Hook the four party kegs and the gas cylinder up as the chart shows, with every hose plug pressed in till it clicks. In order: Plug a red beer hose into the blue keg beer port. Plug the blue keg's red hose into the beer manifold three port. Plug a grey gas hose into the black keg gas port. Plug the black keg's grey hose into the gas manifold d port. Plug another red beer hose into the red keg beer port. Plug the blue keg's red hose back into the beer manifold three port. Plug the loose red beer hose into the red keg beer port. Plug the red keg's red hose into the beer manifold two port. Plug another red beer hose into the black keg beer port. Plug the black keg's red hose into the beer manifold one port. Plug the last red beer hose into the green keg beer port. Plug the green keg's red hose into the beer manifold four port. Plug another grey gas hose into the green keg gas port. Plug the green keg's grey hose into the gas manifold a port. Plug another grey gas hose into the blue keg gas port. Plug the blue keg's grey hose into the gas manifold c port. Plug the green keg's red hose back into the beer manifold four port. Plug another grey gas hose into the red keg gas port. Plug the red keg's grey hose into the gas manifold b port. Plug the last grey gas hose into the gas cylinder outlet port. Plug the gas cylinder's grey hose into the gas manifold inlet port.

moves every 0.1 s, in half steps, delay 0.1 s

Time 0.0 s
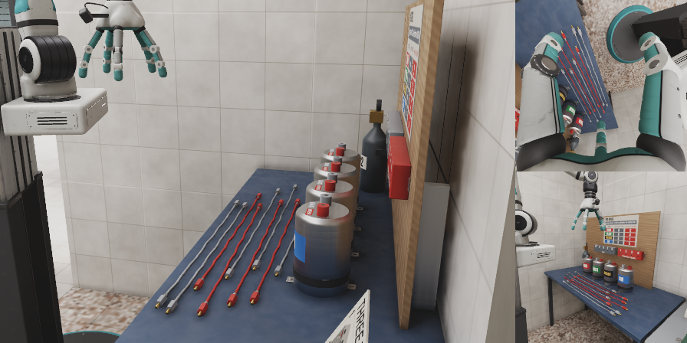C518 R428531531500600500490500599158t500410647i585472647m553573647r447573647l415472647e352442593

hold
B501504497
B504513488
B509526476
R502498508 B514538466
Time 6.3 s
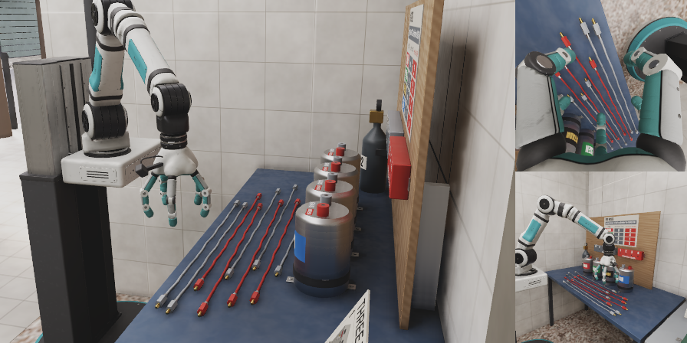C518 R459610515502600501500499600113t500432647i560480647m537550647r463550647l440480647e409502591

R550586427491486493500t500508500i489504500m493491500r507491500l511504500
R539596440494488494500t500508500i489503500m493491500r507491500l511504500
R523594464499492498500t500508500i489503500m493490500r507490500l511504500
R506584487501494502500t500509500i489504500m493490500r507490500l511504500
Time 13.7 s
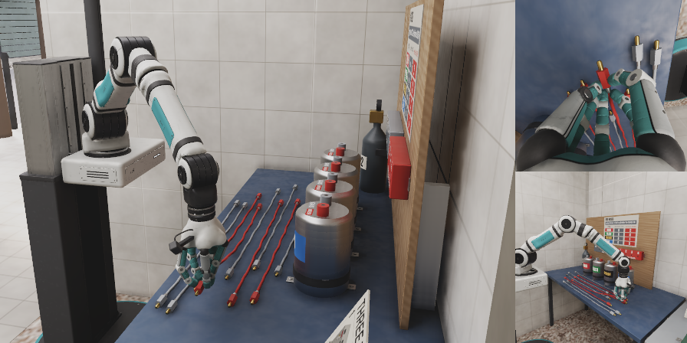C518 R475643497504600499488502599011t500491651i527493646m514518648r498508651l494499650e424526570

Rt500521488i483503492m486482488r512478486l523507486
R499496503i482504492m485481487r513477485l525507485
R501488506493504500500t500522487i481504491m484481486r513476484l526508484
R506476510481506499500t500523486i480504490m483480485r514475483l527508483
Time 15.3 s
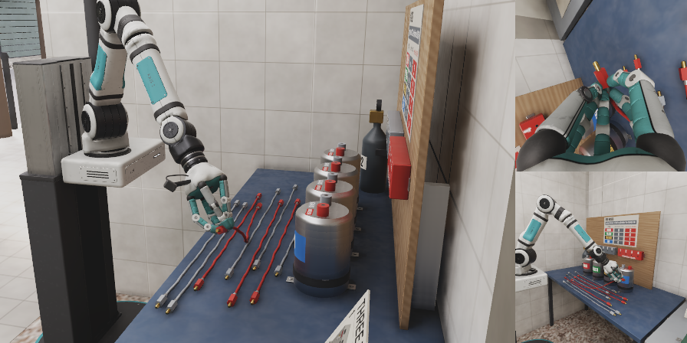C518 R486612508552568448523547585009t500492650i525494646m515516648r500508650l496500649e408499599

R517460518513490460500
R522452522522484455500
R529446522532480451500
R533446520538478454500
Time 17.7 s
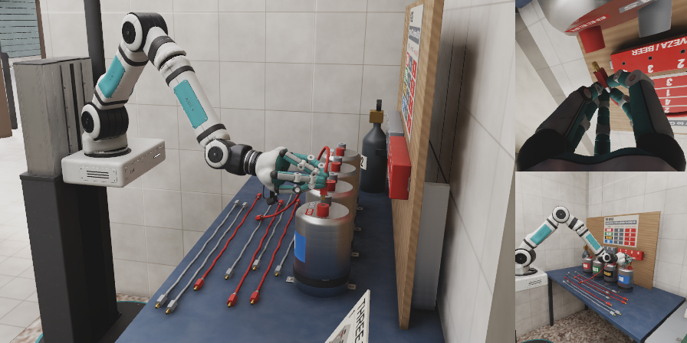C518 R538590514589511457524407526009t500492650i525494646m515515647r501508650l496500649e428512590

R497506499525500492500
R496506498529500490500
R494506497526500489500
R495508499517500493500
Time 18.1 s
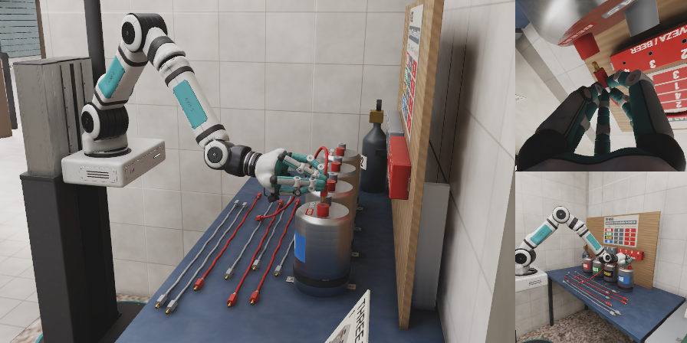C518 R538591513590513459519402509009t500492650i525494646m515515647r501508650l496500649e427512590

R497510499
R500510500
R498510501
R498508501
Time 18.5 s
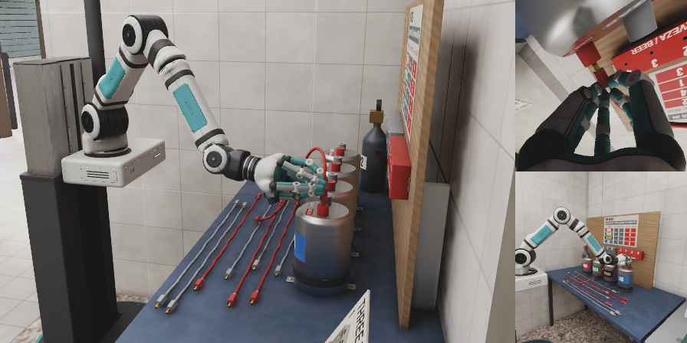C518 R538594513590513459517402505009t500492650i525494646m515515647r501508650l496500649e428513588

R498508501
hold
R498504501501500502500
hold
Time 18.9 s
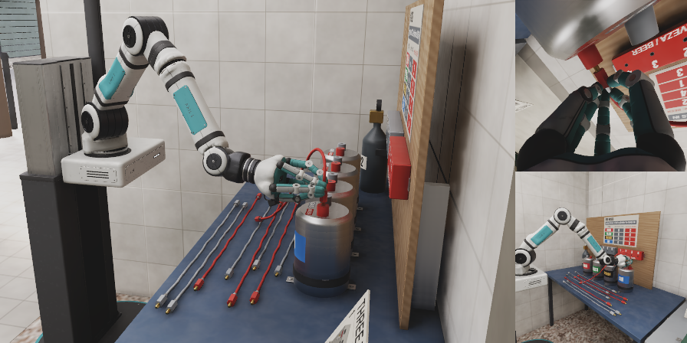C518 R538595513590513459516401505009t500492649i525494645m516515647r501508650l496501649e429514588

hold
R497512502
R495522503
R495530503t500531478
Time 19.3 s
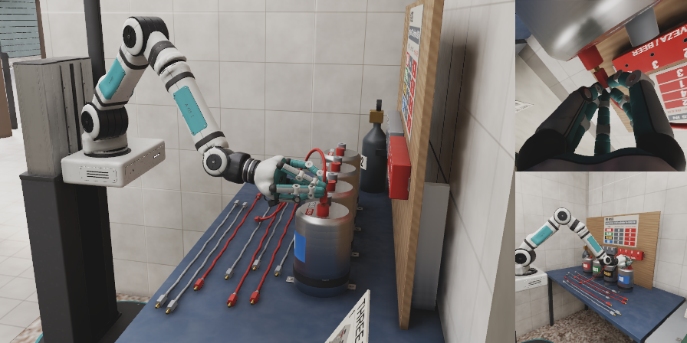C518 R537596513590513459516401505009t500493649i525494645m516515647r501508650l496501649e429514587

R497534502
R498538504l539509469
R498536504i470506481
R498532504
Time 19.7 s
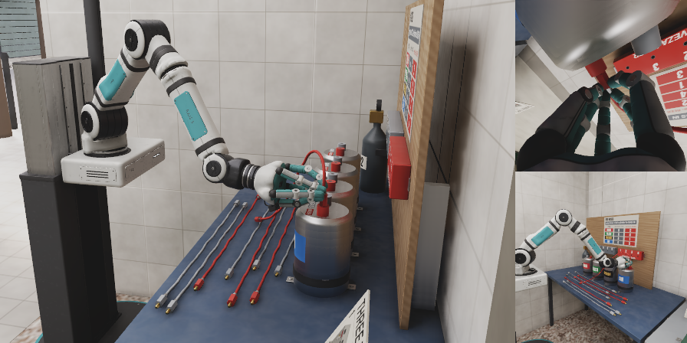C518 R537598513591511459514401506010t500495649i525496645m516517648r502510650l496503649e430516586

R498530504l539507469
R498518504
R497506502
R497500502
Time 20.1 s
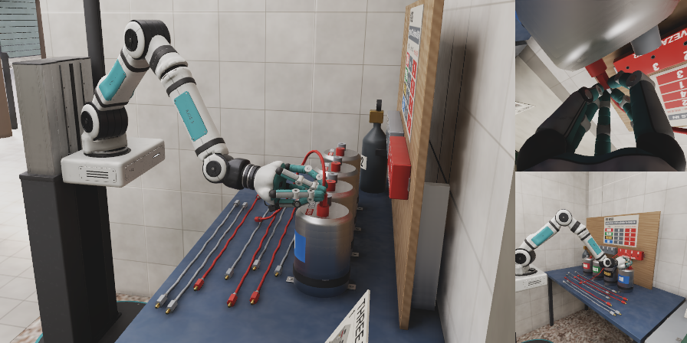C518 R537598513591512459515401505010t500494649i525496645m516517648r502510650l496503649e430517586

R497498502
R498498504
hold
hold
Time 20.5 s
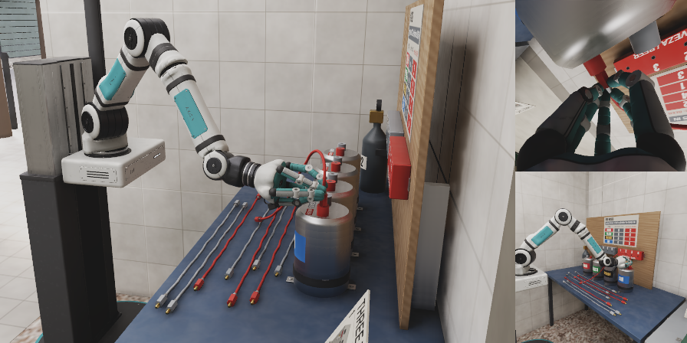C518 R537598513590513459517401505009t500494649i525495645m516516648r502509650l496502649e429515587

R497498502
hold
hold
hold
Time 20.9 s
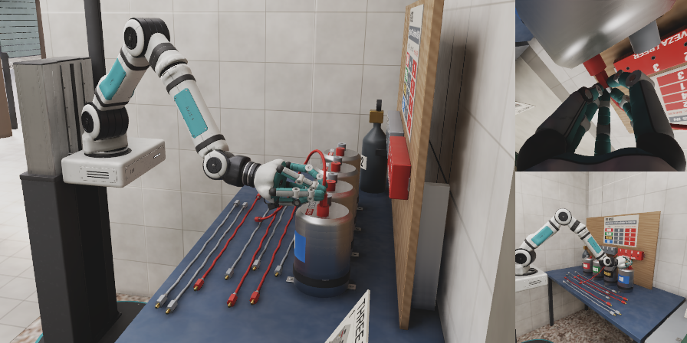C518 R537597513590514459517402505009t500494649i525495646m516516648r502509650l496502649e429515587

hold
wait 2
Rt500528480i471507482m476472476r519464470l537508471
Rt500513489i479504489m483482485r509477484l521503485
Rt500491496i494499497m495498495r494501495l495495496
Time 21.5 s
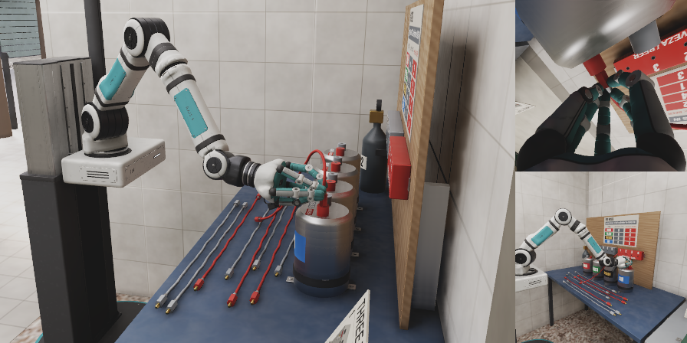C518 R537597513590514459517402505009t500494649i525494646m516516647r502509650l495502649e429515587

Rt500479499i503497501m502508499r483517498l477489499
Rt500480500i504497501m502510500r481520496
Rt500479500i505497502m500510500r481519498l481493500
Rt500489499i503498501m499507500r491508500l490497499
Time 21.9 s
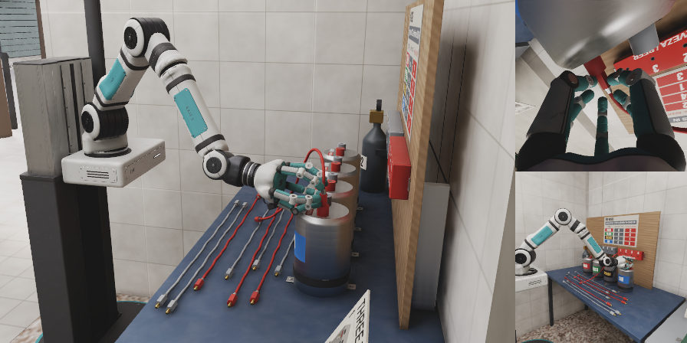C518 R537598513590514459517402505036t500476647i528491646m519522646r487521646l478493648e429515587

Rt500490500m499506500r497501501
Rt500490502m498505500
Rt500491503i499500500
Rt500491503
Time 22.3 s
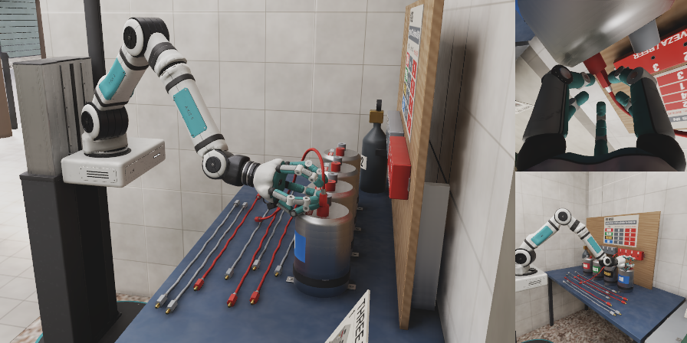C518 R537597513590514459517402505047t500471644i530490647m520527646r482526647l471491647e429515587

Rt500491504m497501500
R494500506m496501500
R478494513t500491504m496500500
R459490522t500492504
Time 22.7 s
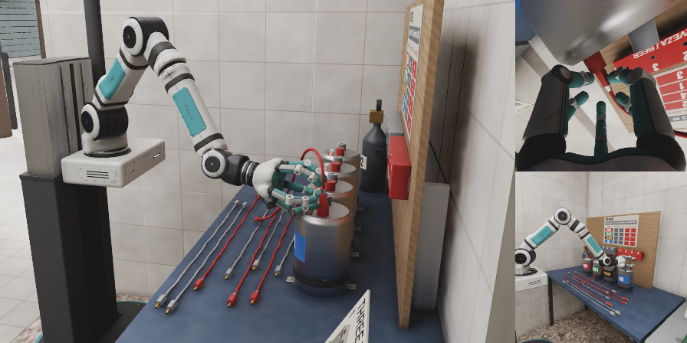C518 R536597514590514459517402505049t500468646i529490647m519528647r482525647l471491647e429515587

R443484526503502501500t500501501m499498500
R431484536509506507500t500506499m501497500
R413484549516512516500t500507498
R406486565525518523500
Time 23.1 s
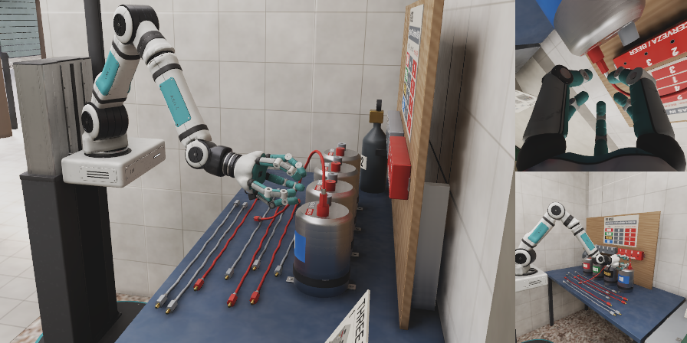C518 R523595521588520457521402499048t500466648i529490647m517526647r482525647l471491647e422507593

R416490586532522527500
R433498604538520533500
R457506616543516533500
R477510623544514532500
